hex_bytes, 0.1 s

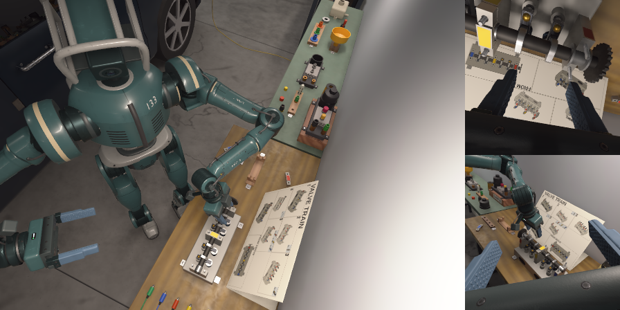R -277 652 185, 91 17 37, 41 -38 -83, 110. L 62 911 332, 40 91 -14, 31 1 95, 62. Base. Camera 1903, 8 84 53, 100 -9 0

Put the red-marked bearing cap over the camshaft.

80080080080080080000075C9518427E180C7BB484800800800
